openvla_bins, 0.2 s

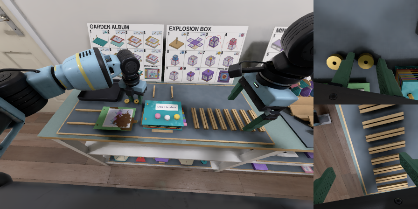R 265 20 341, 0 62 78, 5 -78 62, 110. L -104 -20 545, 0 63 78, 95 24 -19, 38. Base. Head 3 51. Camera 439, 0 -63 -78

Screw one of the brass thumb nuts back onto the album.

128 128 128 128 128 128 254 128 129 129 128 128 128 89 128 128 128 128 128
